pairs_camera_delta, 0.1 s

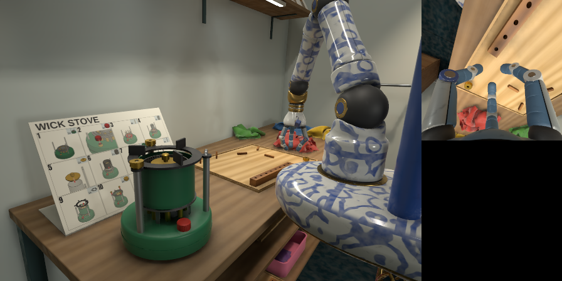R 339 26 1089, -2 97 25, -76 -18 62, 37, tips 0 -27 147, 23 13 147, -23 14 146. Base. Camera 394, 1 -97 -25

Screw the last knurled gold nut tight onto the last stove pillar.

position x=+41 y=+8 z=+35 rotation rx=+0.5 ry=-8.2 rz=-2.3 grip=-1 thumb thumb_x=+0 thumb_y=+0 thumb_z=+0 index index_x=+0 index_y=+0 index_z=+0 middle middle_x=+1 middle_y=+0 middle_z=+0
